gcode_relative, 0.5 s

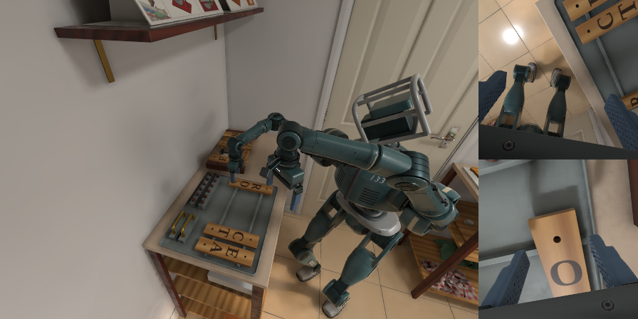R 417 -463 71, 1 -1 -100, -74 -67 0, 68. L 480 -34 359, 0 0 -100, 0 -100 0, 110. Base. Camera 821 319 854, -38 -70 -60, -87 49 -1

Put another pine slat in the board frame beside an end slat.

T1 G91 G1 X1.2 Y0.6 Z-29.7 A0.5 B0.2 C0.3 S68.1
